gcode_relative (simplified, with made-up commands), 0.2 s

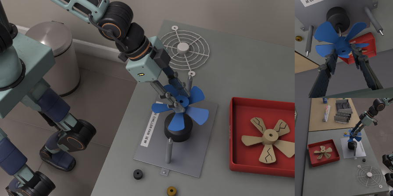R 592 113 162, 57 12 -81, -20 98 1, 38. Base. Camera 822 -453 1018, -29 50 -82, 86 51 0

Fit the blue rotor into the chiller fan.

G91 G1 X0.3 Y0.6 Z-4.8 A0.0 B0.0 C0.0 S28.7
